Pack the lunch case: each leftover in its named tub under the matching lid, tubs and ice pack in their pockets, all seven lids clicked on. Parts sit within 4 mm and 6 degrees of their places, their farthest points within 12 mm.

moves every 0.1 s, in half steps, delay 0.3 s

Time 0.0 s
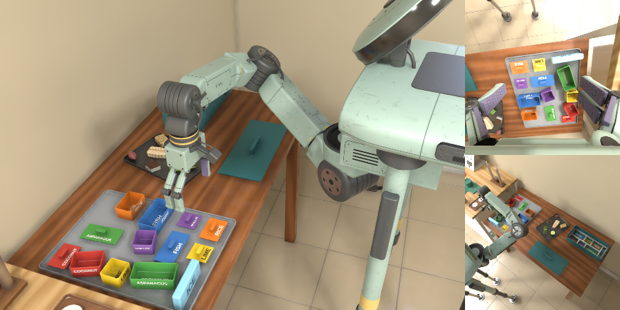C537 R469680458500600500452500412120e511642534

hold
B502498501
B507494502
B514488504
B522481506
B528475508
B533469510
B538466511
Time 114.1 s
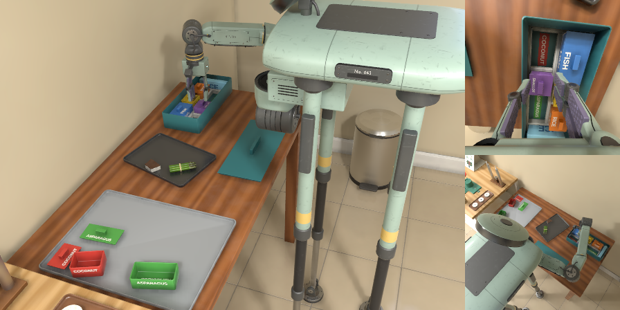C537 R457716630499600500402499522044e546666631

R450500394500460500500
R452500396499462498500
R450500394497462500500
R452500396498462501500
R452502396498462501500
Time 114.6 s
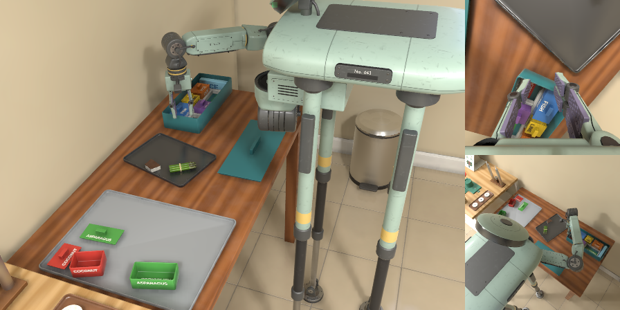C537 R444716603500600501401500487044e526664633

R450504397500462500500
R450510397498462501500
R452522400498462501500
R458532411498464501500
R471540437500470500500
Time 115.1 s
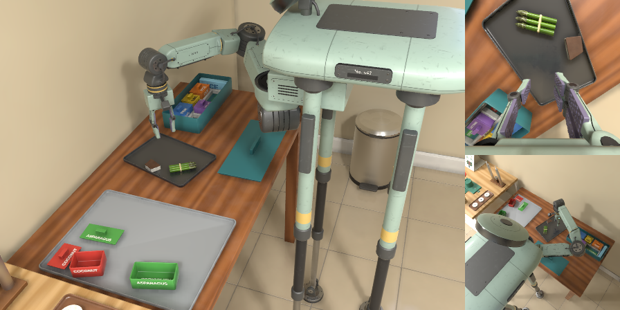C537 R431716575500600501412500453044e500663628

R485540468498482501500
R493526488498490501500
hold
R500500500
hold
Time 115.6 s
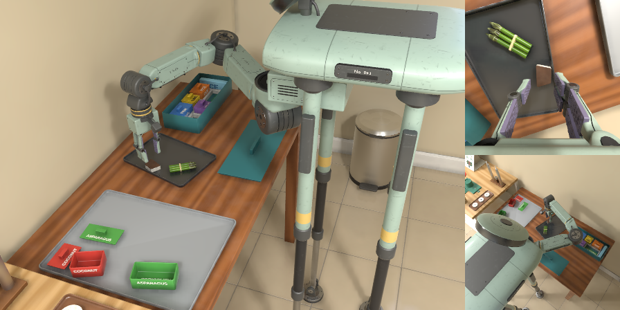C537 R423725558500600500426500432044e485667623

hold
hold
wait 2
R501510502
R501522502500502500500
R500528500
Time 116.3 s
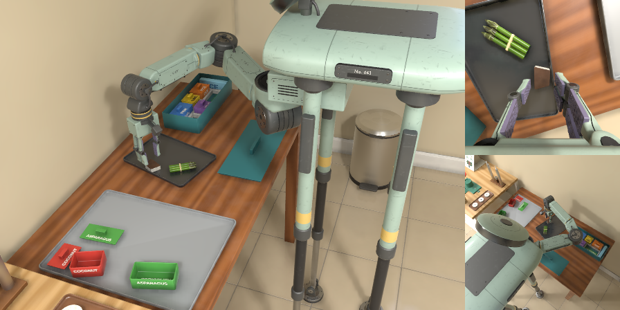C537 R423726558500600500427500432044e486667623

R500528500
R500522500
R500516500
R500510500
hold
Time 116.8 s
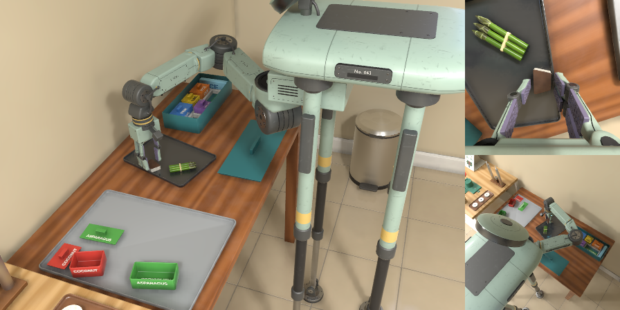C537 R423732558500600500426500433044e485670624

hold
R500500500500500500487
hold
hold
hold
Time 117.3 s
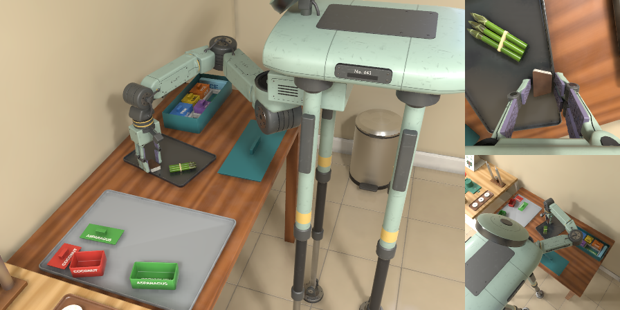C537 R423733558500600500426500433042e485671624

hold
hold
R500500500500500500497
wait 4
R499480498500502500500
R497462492500508500500
R491448469500520500500
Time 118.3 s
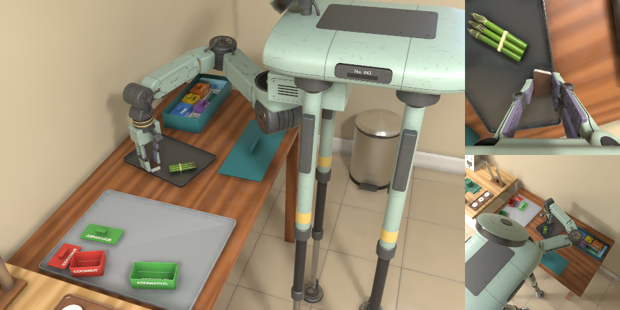C537 R423733558500600500426500433032e485671624

R482446441500534500500
R475460416500548500500
R471474398500558500500
R469486395500564500500
R469492392500570500500
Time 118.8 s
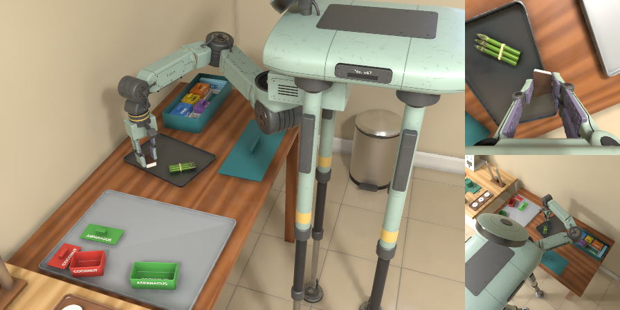C537 R420722549500600500415500447032e477663617

R468498391501576502500
R468500391500580503500
R467500393498580501500
R468498398498580501500
R470500397498580501500
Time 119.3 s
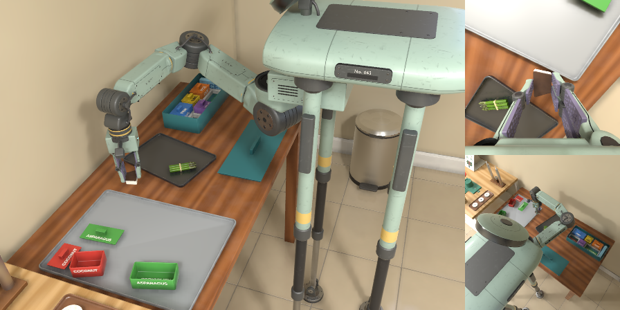C537 R412720521500600501400500507032e457655596

R470500397500578503500
R469500395500578503500
R468500391500578503500
R466500392498572501500
R468498391498568501500
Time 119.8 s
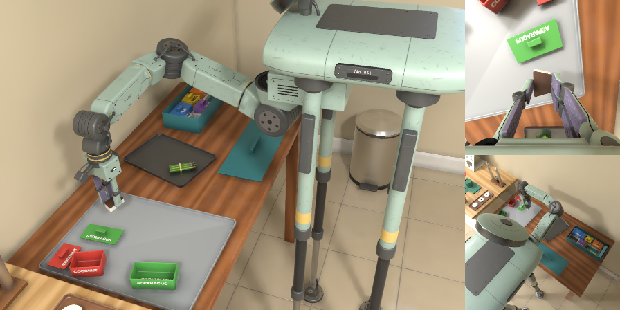C537 R404720494500600500429500571032e445652570

R467500393500560503500
R470500399500550503500
R476500420498536501500
R484500447498522501500
R490500475500510503500
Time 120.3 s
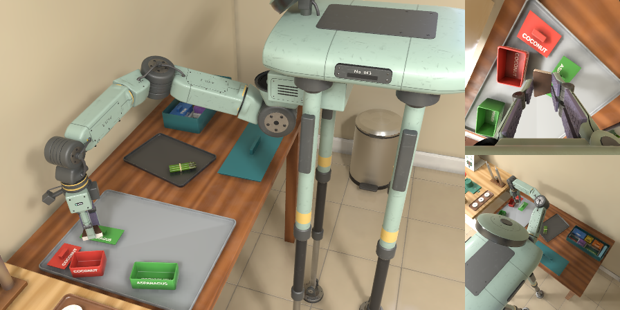C537 R396720465500600501482500598032e440655540

hold
R498500501500500500500
R498500501
hold
hold
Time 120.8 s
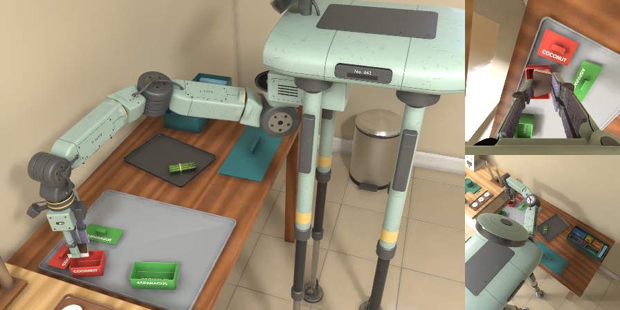C537 R393720455500600500497500600032e441656532

hold
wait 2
R513502495
R524506489
R523516487
R515526490498500501500
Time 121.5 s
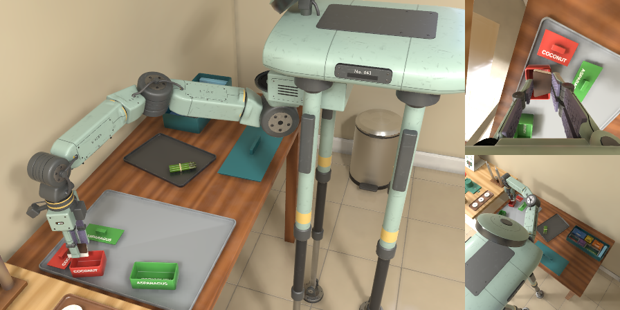C537 R393720455500600500497500600032e440656532

R509528495
R503522498
hold
R500504500500500500509
hold
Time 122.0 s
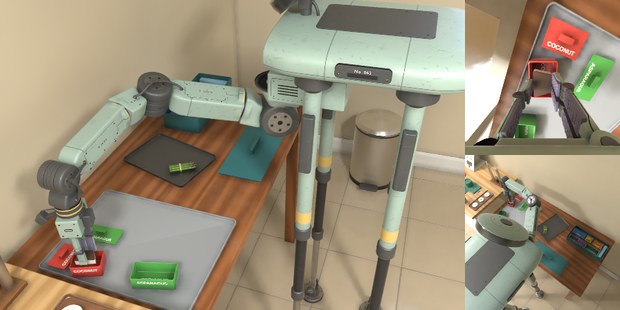C537 R397725453499600500497500600032e440658533

hold
hold
hold
hold
hold
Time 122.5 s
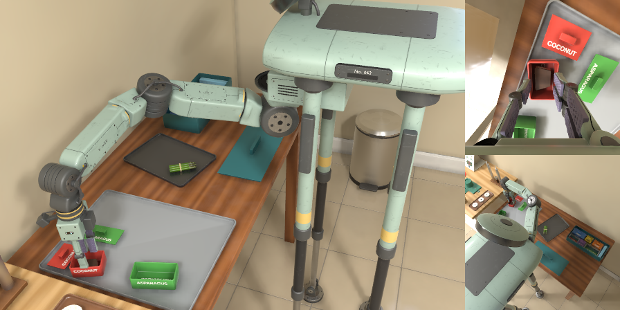C537 R397726453500600500497500600042e440658533

hold
R494488502500492500486
R489476506500480500500
R475476514500460500500
R462486520502444499500
R459496522502434499500
R462498520500430500500
R460500521500428500500
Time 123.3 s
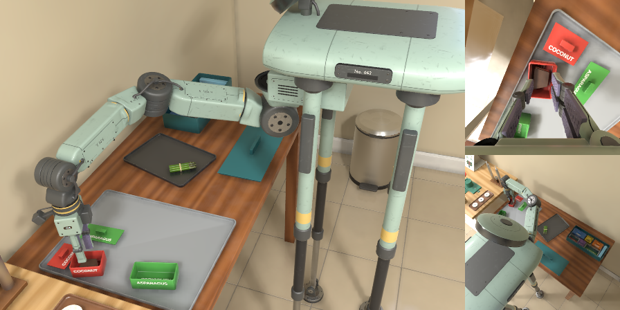C537 R393722455500600500476500597028e440658533

R460504521500428500500
R459508519500428500500
R460510521500432500500
R468518517500446500500
R480524510500464500500
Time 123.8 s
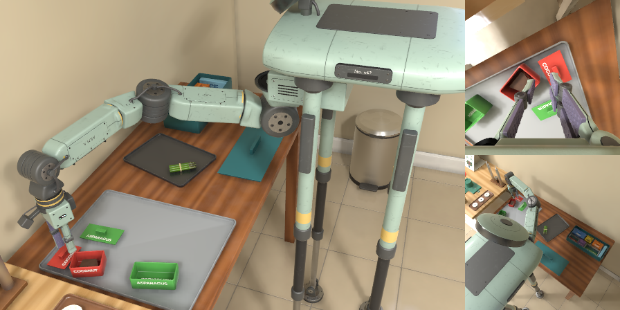C537 R383722460500600500423500564028e439663531

R492520503501482502500
hold
hold
hold
hold
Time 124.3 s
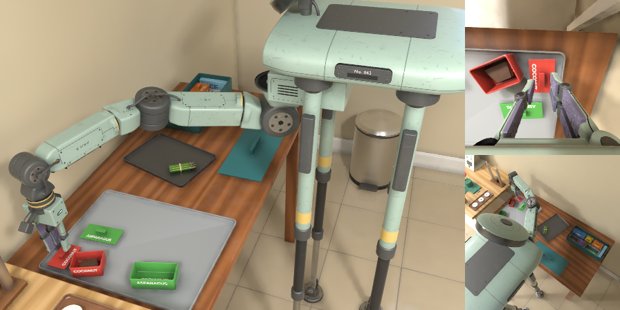C537 R377726463500600500405500532028e438667530

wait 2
R500516500497498500500
R502532499
R501538502
R500530500
R500516500
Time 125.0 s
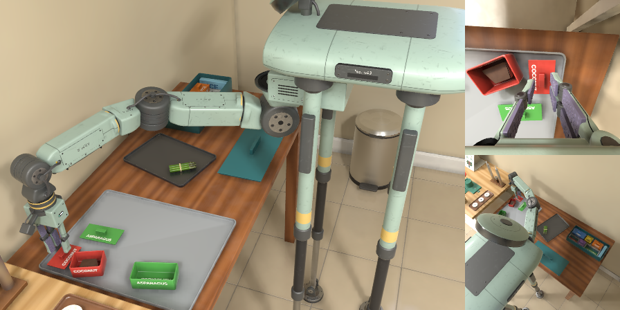C537 R377729463500600499405500532028e438668531

hold
R500500500
R500500500500500500472
hold
hold
hold
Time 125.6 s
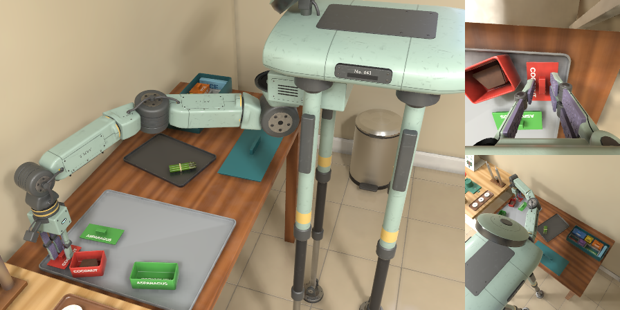C537 R377733463500600499405500532028e438670531

hold
hold
hold
hold
R500478500
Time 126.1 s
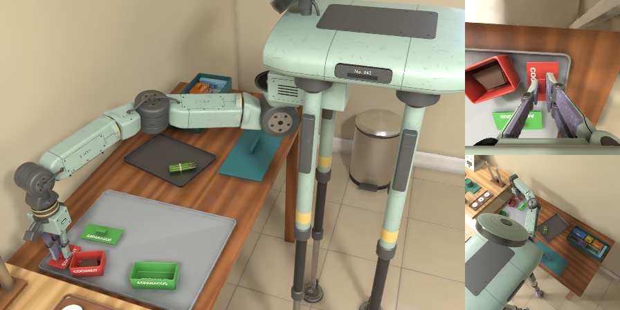C537 R377733463500600499405500532011e438670531

R500454500500504500500
R506440498500522500500
R511444494500544500500
R518462491500564500500
R523478487500576500500
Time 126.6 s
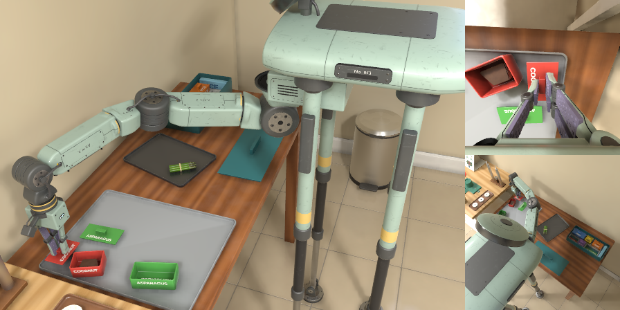C537 R378726463500600499408500538011e438666531

R525490486502580499500
R525494486502580499500
R528496483500580500500
R529496485500576500500
R526498487500562500500
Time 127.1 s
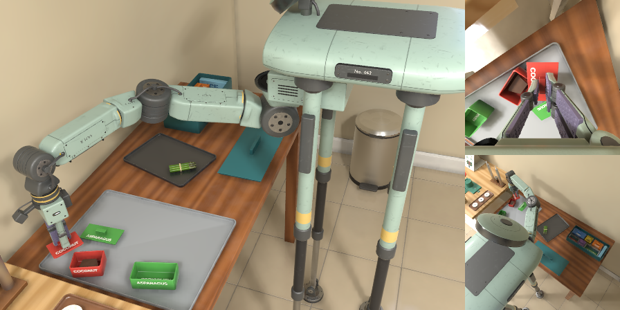C537 R383720460500600500450500587011e439661531

R521500488500544500500
R512500493500522500500
hold
hold
hold
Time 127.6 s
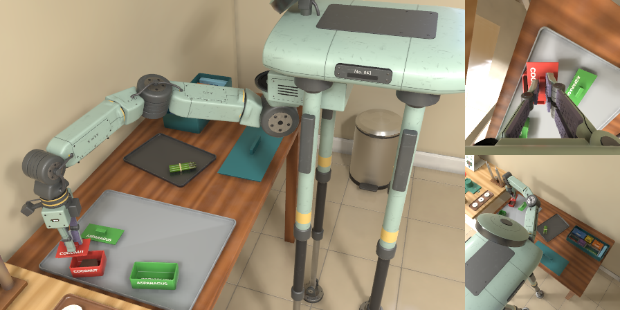C537 R389719457499600500496500600011e440658532

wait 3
R515500493
R532504485500502500500
R536514482
R533524484
R520526490
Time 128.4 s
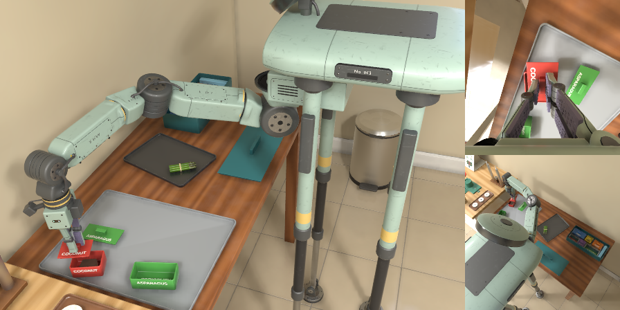C537 R392719455499600500496500600011e440657532

R508522497
R500520500
R500520500
R500520500
R500526500
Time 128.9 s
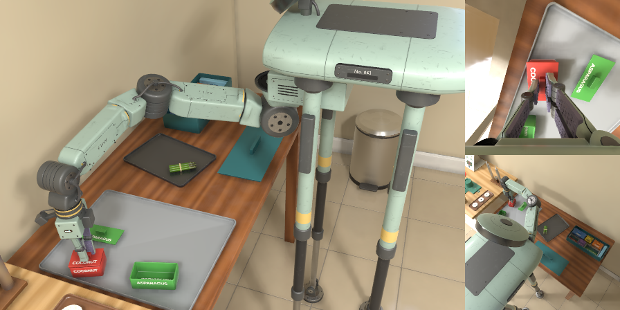C537 R397725453500600500497500600011e440659533

hold
hold
R500504500
R500482503
R505448516499494498500
R511420534499486498500
